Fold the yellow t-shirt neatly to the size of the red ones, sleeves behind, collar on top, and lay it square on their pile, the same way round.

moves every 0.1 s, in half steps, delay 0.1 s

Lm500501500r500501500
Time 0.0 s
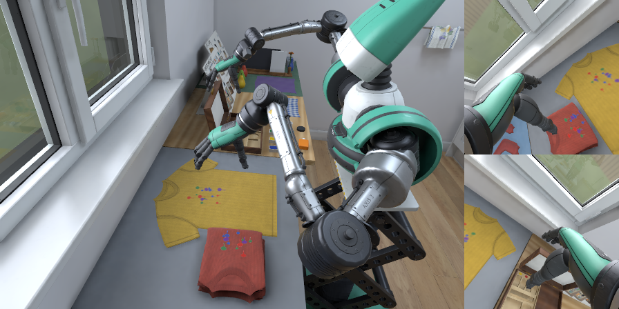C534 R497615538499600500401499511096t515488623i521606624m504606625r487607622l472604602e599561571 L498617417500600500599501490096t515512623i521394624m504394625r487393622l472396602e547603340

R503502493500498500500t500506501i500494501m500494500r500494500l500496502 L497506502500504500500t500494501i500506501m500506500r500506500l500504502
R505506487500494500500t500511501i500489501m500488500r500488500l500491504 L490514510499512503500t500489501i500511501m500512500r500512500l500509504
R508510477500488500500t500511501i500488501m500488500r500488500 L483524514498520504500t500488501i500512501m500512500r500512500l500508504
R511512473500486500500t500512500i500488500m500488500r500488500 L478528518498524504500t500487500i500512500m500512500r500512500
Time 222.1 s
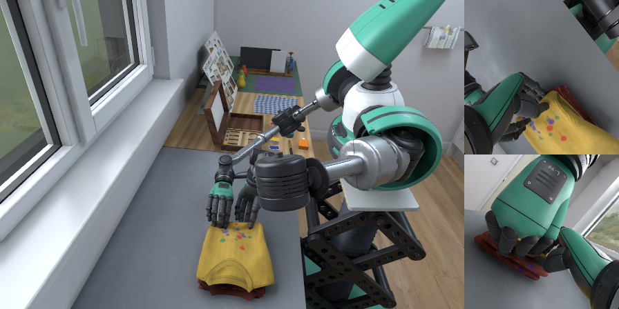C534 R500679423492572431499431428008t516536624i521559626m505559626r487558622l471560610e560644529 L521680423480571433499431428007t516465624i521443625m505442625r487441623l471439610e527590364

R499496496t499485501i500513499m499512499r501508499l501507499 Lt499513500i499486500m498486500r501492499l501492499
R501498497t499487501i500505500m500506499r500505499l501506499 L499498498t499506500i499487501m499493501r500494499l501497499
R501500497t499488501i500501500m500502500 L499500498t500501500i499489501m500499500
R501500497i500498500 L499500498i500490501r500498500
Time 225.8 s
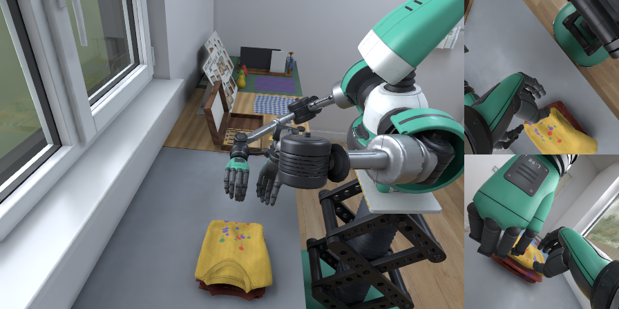C534 R519664438492572431499430428028t515525624i521568625m504569625r487569621l472571609e584637541 L545666435480570432499431428028t515475624i521432625m504432625r487431621l472429609e545584374

L496502501 B455500500
B470500500
B486500500
hold
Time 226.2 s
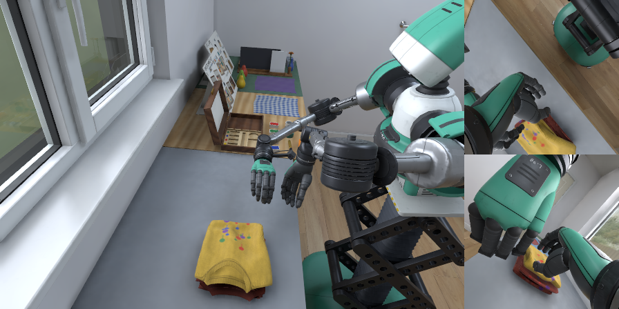C534 R534664436491572431499431428028t515525624i521568625m504569625r487569621l472571609e598637539 L559666434479570432500431428028t515475624i521432625m504432625r487431621l472429609e559584372

hold
hold
R503498501
hold
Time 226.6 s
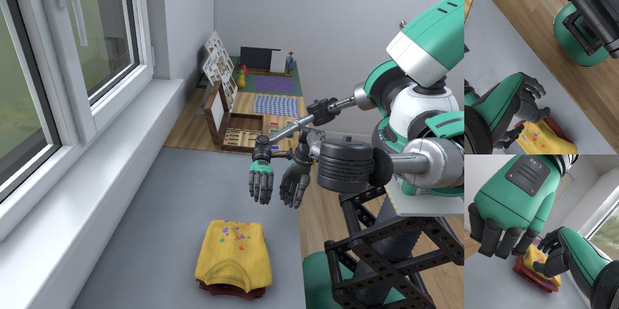C534 R532664437492572431499430428028t515525624i521568625m504569625r487569621l472571609e597637539 L557667434480571432499431428028t515475624i521432625m504432625r487431621l472429609e558584372

hold
hold
hold
hold
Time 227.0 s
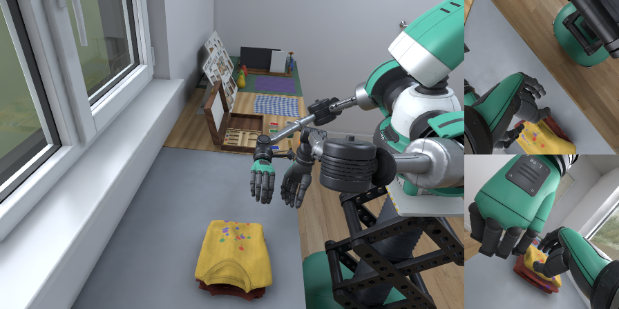C534 R532664437492572431499430428028t515525624i521568625m504569625r487569621l472571609e597637539 L558667434480571432499431428028t515475624i521432625m504432625r487431621l472429609e558584372

hold
R498498508 L496498488505496504500t500506500i500494500m500494500r500494500l500494500
R495496518 L488498476510492508500t500508500i500491500m500491500r500491500l500492500
R493494525 L484498467513488508500
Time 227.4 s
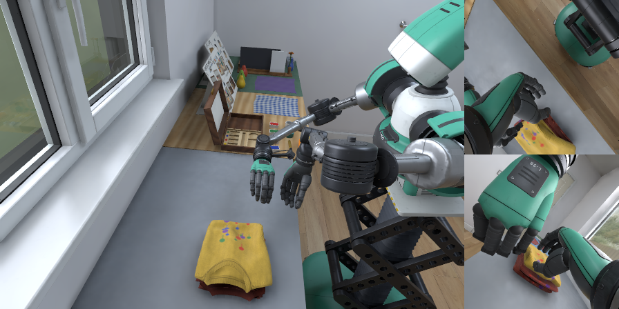C534 R532664439492572431499430428028t515526624i521568625m504569625r487569621l472571609e598637540 L556666431480573435504434425040t515481624i521425625m504425625r487425622l472423609e560584368

R492494527 L483498465516486509500
R489492534 L483498461517486510500i500499500m500499500
R489492537 L482500459518486512500
R489492537 L482500456519484514500
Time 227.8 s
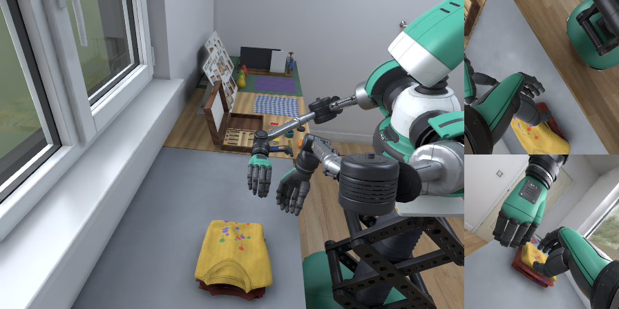C534 R530662446492572431499430428028t515526624i521568625m504569625r487569621l472571609e599636542 L553667423481579442516444419045t515483624i521423625m504423625r487422621l472421609e566585355

R490492538 L481500455519482514500
R490492538 L480498453520482515500
R491492536e502488513 L480500453522480514500
R489492534e499486513 L483500454523480516500
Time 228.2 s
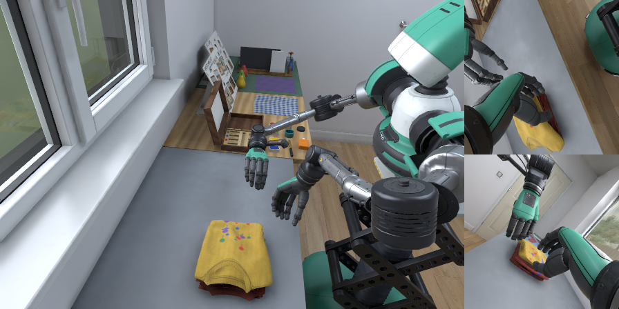C534 R528661453491572431499430428028t515526624i521568625m504569625r487569621l472571609e600634545 L548667414479585452533460415045t515483624i521423625m504423625r487422621l472421609e577587340

R490492531 L483500454523480516500
R492496527 L484500453523480516500
R493496522 L485502454524478517500
R496496512 L486502456526478516500
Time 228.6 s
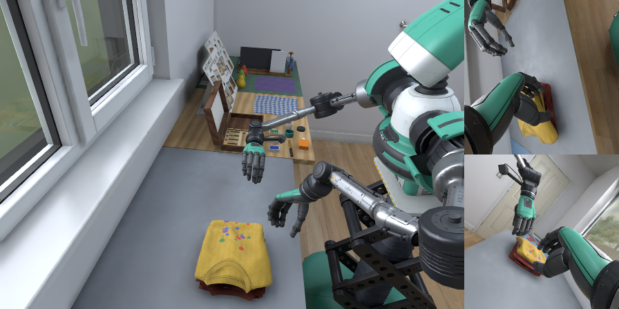C534 R526660458492572431499430428028t515526624i521568625m504569625r487569621l472571609e600633547 L545667406476589462547477415045t515483624i521423625m504423625r487422621l472421609e593592327

R499498506 L490502458526478516500
L493500459527478518500
L495502462525476519500
L497504463527476518500
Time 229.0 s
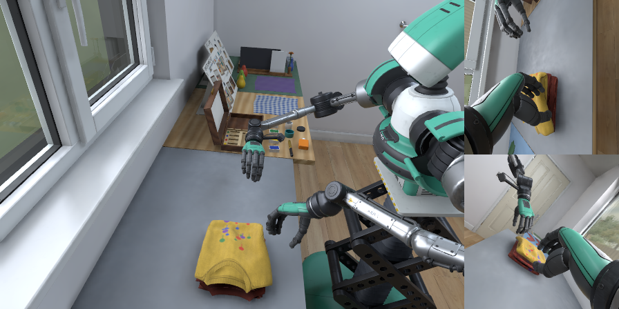C534 R526660459492572431499430428028t515526624i521568625m504569625r487569621l472571609e600633547 L543667398470592475562499421045t515483624i521423625m504423625r487422621l472421609e611595320

L496506466527478518500
L498508465526478516500
L499510467524478517500
L499510467524476517500e544498496
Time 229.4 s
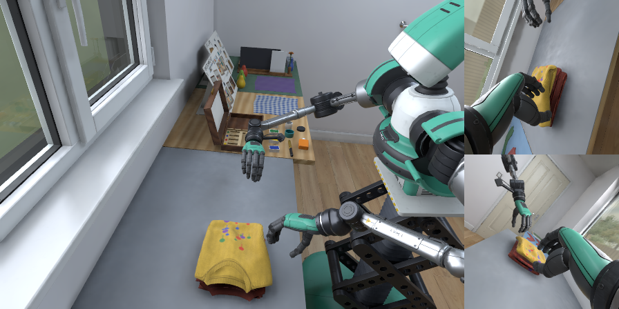C534 R526660459492572431499430428028t515526624i521568625m504569625r487569621l472571609e600633547 L543669392462592487572520434045t515483624i521423625m504423625r487422621l472421609e624597318

L499512471524478517500e532498500
L501516473524478517500e523498498
L502518474524478517500e514500500
L502516474524480517500e503498501
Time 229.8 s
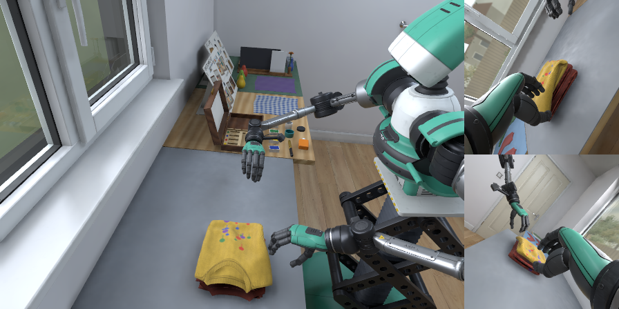C534 R526660459492572431499430428028t515526624i521568625m504569625r487569621l472571609e600633547 L543672386453588495578539451045t515483624i521423625m504423625r487422621l472421609e629596318

L502516479523482516500
L504518481522482514500
L503516483522482514500e476504500
L504516485522482514500e464502501
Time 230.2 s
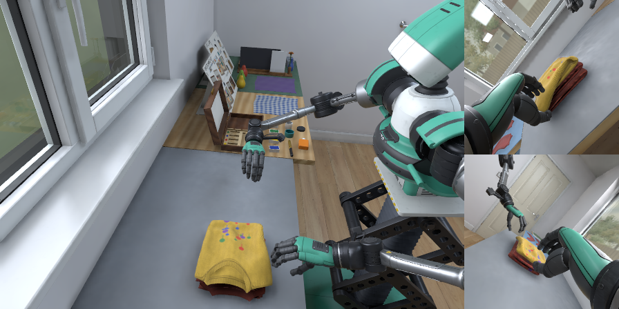C534 R526660459492572431499430428028t515526624i521568625m504569625r487569621l472571609e600633547 L543676382444583502578554468045t515483624i521423625m504423625r487422621l472421609e627597318

L506516488519484514500e461506503
L506514491518486512500e463510503
L506514491516486509500
L506514491513486508500
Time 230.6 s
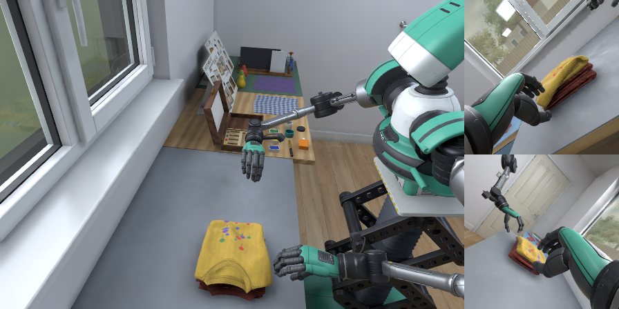C534 R526660459492572431499430428028t515526624i521568625m504569625r487569621l472571609e600632547 L544679380437577507576563484045t515483624i521423625m504423625r487422621l472421609e620598319

L504514492510488508500
L502508496506494505500
L502502499504498502500
hold
